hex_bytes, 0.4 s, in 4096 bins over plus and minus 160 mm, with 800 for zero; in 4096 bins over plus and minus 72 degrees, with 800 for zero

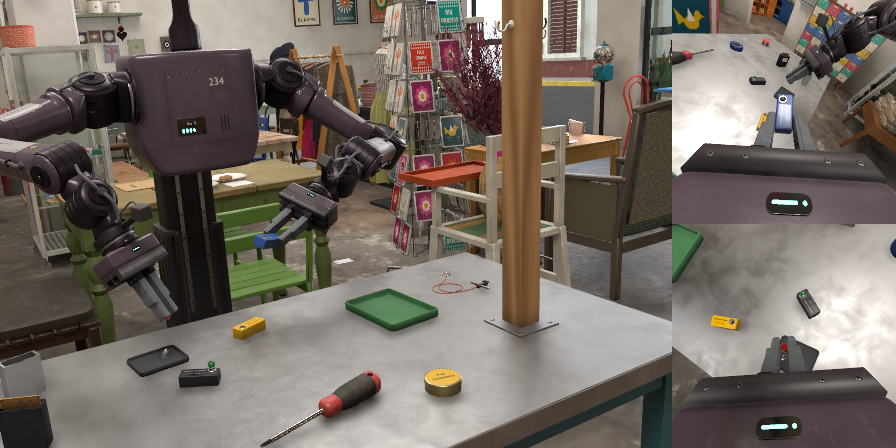R -302 386 1008, 52 84 -18, -40 5 -91, 10. L -131 323 1192, -61 35 -71, -79 -33 51, 24. Camera 1337, -2 25 97, 100 7 0

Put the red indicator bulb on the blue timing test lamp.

98458374D8D096F792EA3800800800800800800FFF
